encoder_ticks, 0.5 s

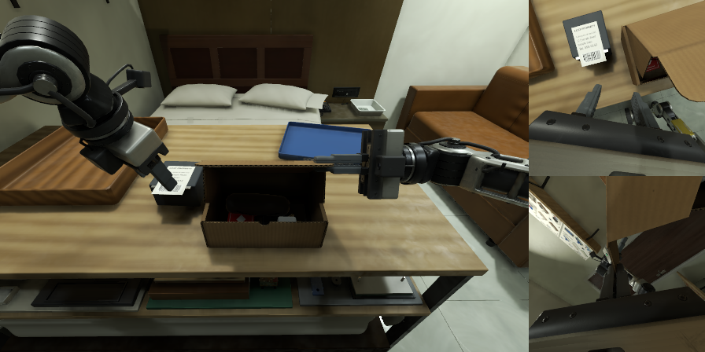R joints 80 59 -94 99 2 51 15, 437 -85 1069, -3 100 0, -49 -1 -87, 2. L joints 124 56 -113 122 -87 73 37, 427 199 1045, 34 -7 -94, -45 -89 -10, 54. Torso joints 405. Base. Head 2 39. Camera 126 2 1290, 78 2 -62, 3 -100 0
2959,2715,982,3179,2072,2628,2219,2,3464,2685,766,3441,1058,2879,2469,54,405,0,0,2048,2065,2487

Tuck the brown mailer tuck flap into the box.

2849,2721,1057,3188,2019,2625,1879,0,3521,2540,838,3336,1221,2974,2206,71,404,0,0,2048,2067,2487
